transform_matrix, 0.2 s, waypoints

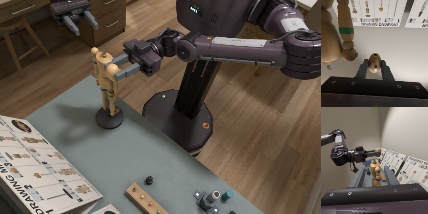R 513 -205 359, 28 96 1, 96 -28 0, 50. L 588 -17 368, 99 -15 4, 15 99 6, 32. Base. Camera 886 287 827, -52 -26 -81, -60 79 13
right matrix: -0.002 0.960 0.280 0.513 -0.005 -0.280 0.960 -0.205 1.000 0.001 0.005 0.359; gripper: 0.050
left matrix: 0.050 0.146 0.988 0.588 0.052 0.988 -0.149 -0.017 -0.997 0.059 0.042 0.368; gripper: 0.032
base: 0.000 0.000 0.000

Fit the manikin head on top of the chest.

right matrix: -0.007 0.959 0.284 0.513 -0.003 -0.284 0.959 -0.205 1.000 0.006 0.005 0.359
left matrix: 0.150 0.046 0.988 0.564 0.032 0.998 -0.051 -0.055 -0.988 0.040 0.148 0.399; gripper: 0.023
